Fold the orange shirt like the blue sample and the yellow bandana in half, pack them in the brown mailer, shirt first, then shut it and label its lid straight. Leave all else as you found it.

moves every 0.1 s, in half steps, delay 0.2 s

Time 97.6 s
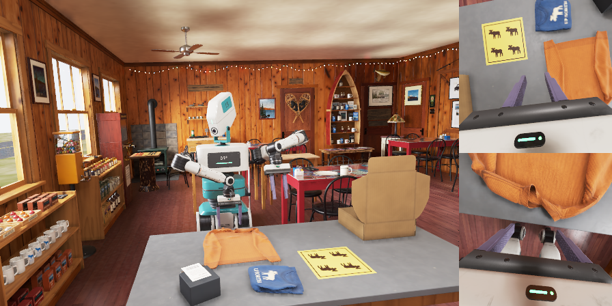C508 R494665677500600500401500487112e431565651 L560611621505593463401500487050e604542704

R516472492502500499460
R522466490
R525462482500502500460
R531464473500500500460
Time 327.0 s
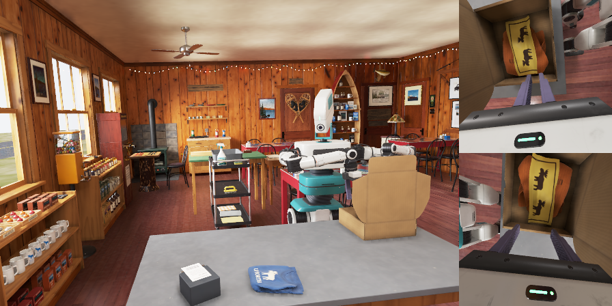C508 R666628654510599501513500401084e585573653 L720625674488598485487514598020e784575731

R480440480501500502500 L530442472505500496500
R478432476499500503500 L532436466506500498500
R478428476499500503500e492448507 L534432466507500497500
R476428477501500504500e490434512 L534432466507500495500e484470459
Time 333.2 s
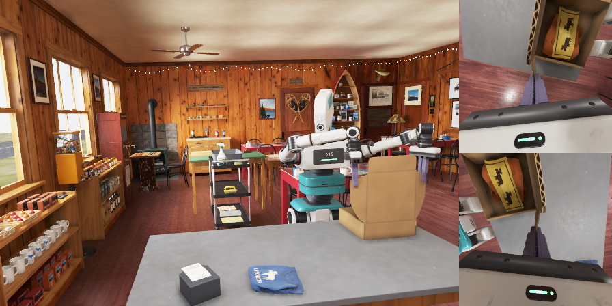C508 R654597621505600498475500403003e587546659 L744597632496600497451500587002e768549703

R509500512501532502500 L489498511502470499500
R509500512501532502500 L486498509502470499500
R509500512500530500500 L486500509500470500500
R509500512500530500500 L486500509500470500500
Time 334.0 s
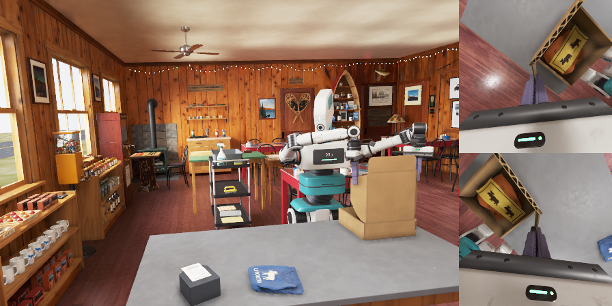C508 R657597626504600497435500424003e587544660 L740597636497600496418500557002e769547707

R512500508500530500500 L485500506500470500500
R514500508500530500500 L485500506500472500500
R514500508500530500500 L484500504500472500500
R513500506500530500500 L484498502500470500500
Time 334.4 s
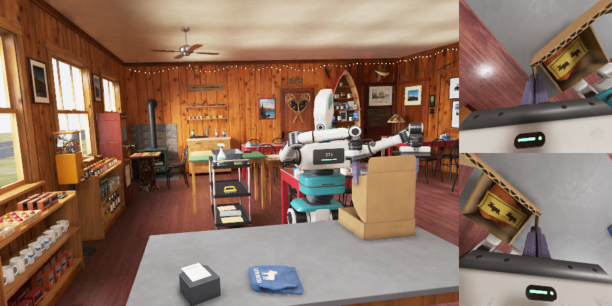C508 R659597628503600496420500440003e589542661 L738597638498600495407500537002e769546708

R513500506500530500500 L483498500500470500500
R515500505500530500500 L483500500500472500500e493488498
R515500505500530500500 L484500502500472500500e490484497
R514500503500530500500 L483500500500470500500
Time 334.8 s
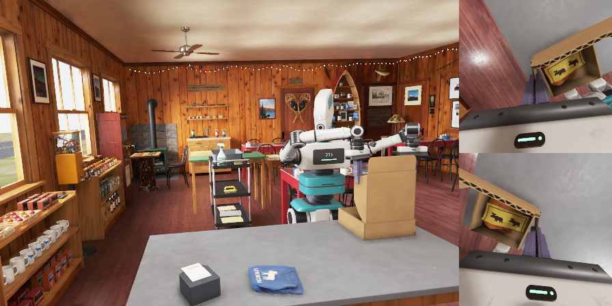C508 R662597630502600495409500459003e592540661 L735597639500600495401500515002e769545707

R514500503500528500500 L483500500500470500500
R515500501500528500500 L485498499500472500500
R513500501500526500500 L486498497500474500500
R511500502498522501500 L488500496500478500500
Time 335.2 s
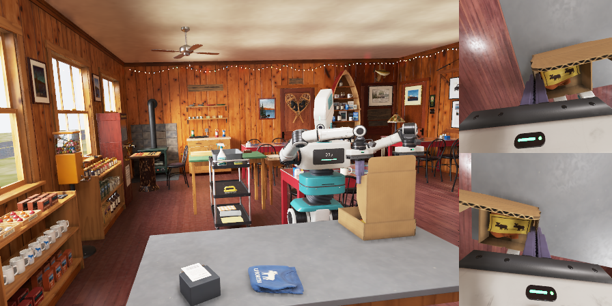C508 R664597631501600495402500481003e595539662 L732597639501600495400500493002e767542707

R509500501498518501500 L490500497500484500500
R508500499500512500500 L493498498500488500500
R506500500500506500500
L496500500500498500500
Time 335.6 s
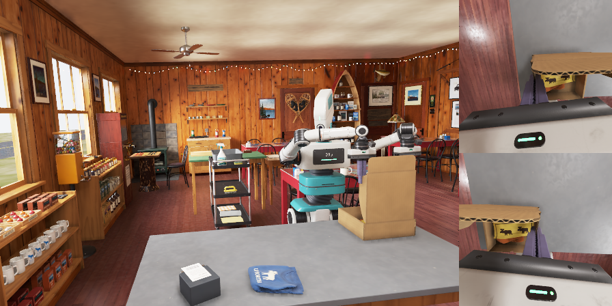C508 R667597631500600495400500498003e598538663 L729597638501600495403500476002e766541706

hold
hold
R500502506496500500500 L498500507496502500500
R499504515489500498500 L497504514491502499500
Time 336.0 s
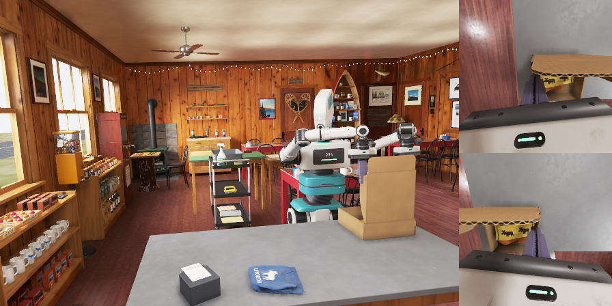C508 R667597631500600495400500501003e598538663 L729597638502600495404500473002e766541706

R497508525484498497500 L495506526484502497500
R497512531480498497500 L495510532482502498500
R496514534480500497500 L494512534480500499500
R496514534480500497500 L494514534480500497500
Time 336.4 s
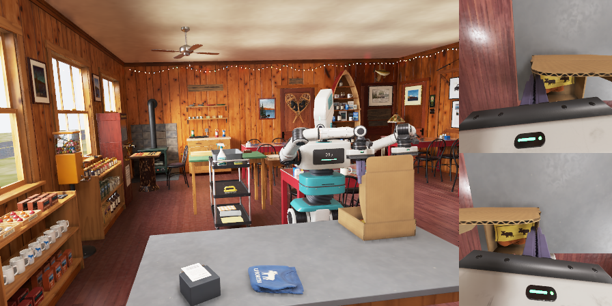C508 R667598634501599488400501501003e594536664 L729598641503599488404499474002e769542711

R496516534480500497500 L494516534480500497500
R498518533480500497500 L494518534480500499500
R498518533480500497500 L495518532482500498500
R497520531480498499500 L495520532482502498500
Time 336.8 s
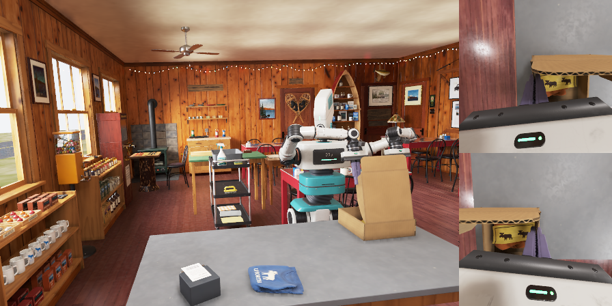C508 R666602642503596472400503501003e589532666 L727602649505596472403497474002e776547721

R497522531480498497500e509476518 L495522532482502498500
R498522529480500497500 L496524529482500498500
R498518524484500497500 L496520523485500499500
R500514517489500500500 L497516516489500500500
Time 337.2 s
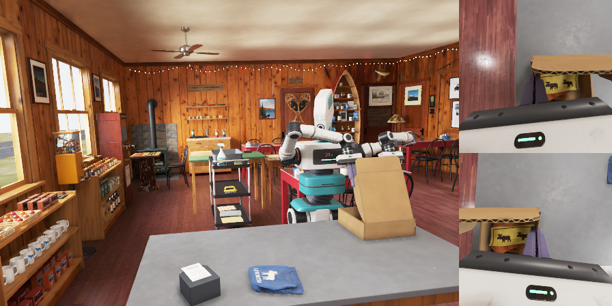C508 R665606648505590457400506499003e589527670 L727606656507590457403495475002e781554731

R501508508 L498508507
L499504503
R502500499500498500500
hold
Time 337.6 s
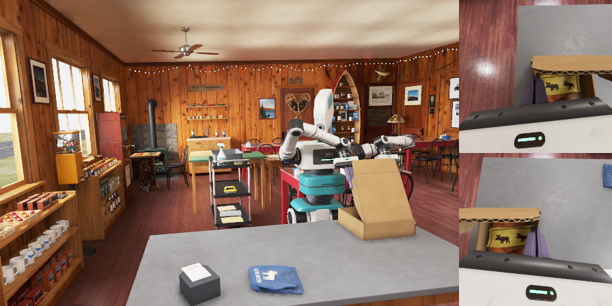C508 R664609652506586449400506499003e592524672 L726609660508585449403494475002e783558736

R502500499
hold
R501500497500500500500 L499502498
R502500495 L499502496 B499500501
R502500493 L500502494 B497500501
R503500490500500500500 L499502492 B496500501
R502500489 L498502490 B495500502
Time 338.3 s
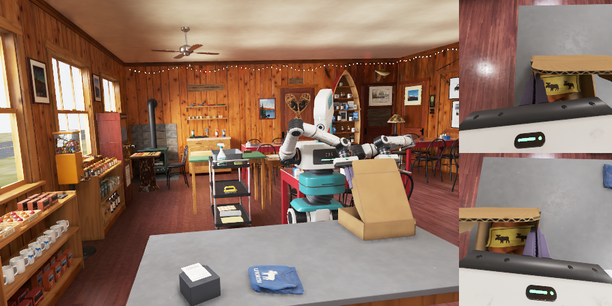C508 R664609652506586449400506499003e592525672 L726609660508586449403494475002e783558736

R501500487 L499502487 B494500503
R501500487500500500500 L499502485 B494500503
R501500485 L498502484501502502500 B493500503
R502500482500502500500 L499502479e495486491 B491500503
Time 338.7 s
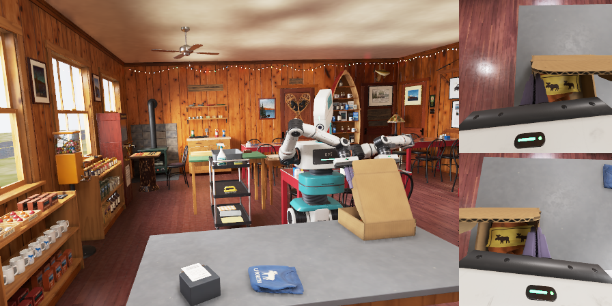C508 R664609652506585448400506499003e591525673 L726609660508586449403494475002e783557737

R501500480 L498502477e493484488 B490500504
R500500478 L498502477500502500500 B490500504
R502500476500500500500 L499502475 B489500504
R501500474 L498500471501502502500 B488500505
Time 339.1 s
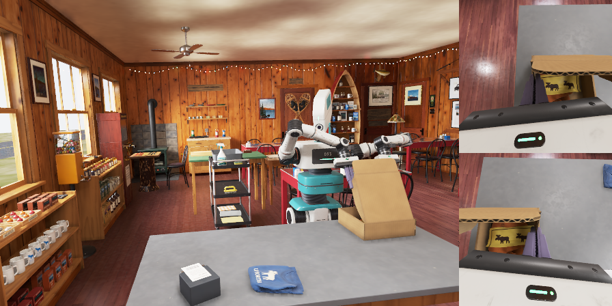C508 R665609653506585448400506499003e591526675 L726609660508586449403494475002e781555740

R499500475500502500500 L498500471501502502500 B488500505
R500500472 L497502469 B487500505
R499500470500502500500 L496502467500502500500 B486500506
R499500468 L495502465 B486500506
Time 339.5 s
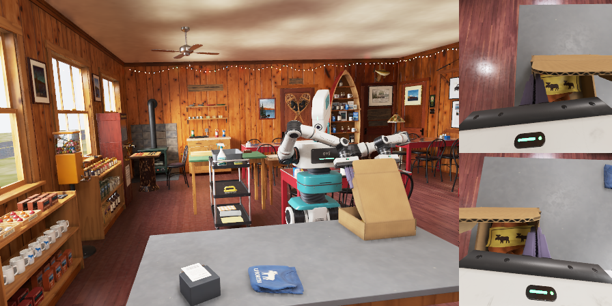C508 R665609653506586449400506498003e590528678 L727609660508586449403494475002e780553743

R499500468500502500500 L497500465500504500500 B485500506
R498498467 L497500463 B485500506
R498498467500502500500 L497500463501502502500 B484500506
R498500467500502500500 L496500461501502502500 B484500507
